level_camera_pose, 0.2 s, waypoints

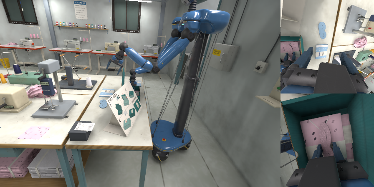R -49 632 1309, 1 95 -31, -100 -1 -4, 36. L -220 336 1117, -42 91 3, -91 -42 2, 94. Base. Camera 1487, 3 44 90, 100 -7 0
R488658577501595469400499496036 L445584529458591503409458502094 B500500500

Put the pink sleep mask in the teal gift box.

R488658577501595469400500496076
